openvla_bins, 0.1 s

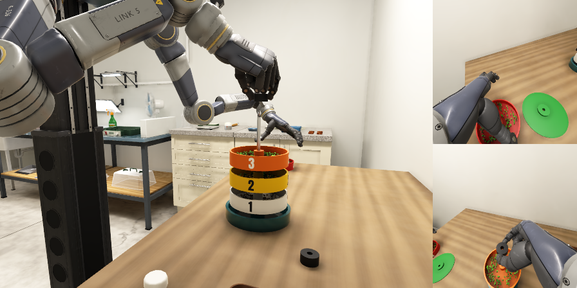R 94 -106 557, 23 71 67, 93 5 -37, 13, tips 15 27 124, 15 66 125, 6 45 63, -10 42 56, -22 41 51. L 232 4 1008, -22 94 -27, -88 -7 46, 96, tips 15 37 106, 21 -129 107, 5 -130 108, -12 -131 105, -31 -125 83. Base. Camera 268, -1 -99 -16

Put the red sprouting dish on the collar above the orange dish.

128 130 129 128 128 128 0 128 128 128 128 128 128 128 128 128 128 128 128 128 128 128 130 131 136 127 127 127 255 128 128 128 128 128 128 128 128 128 128 128 128 128 128 128 128 128 128
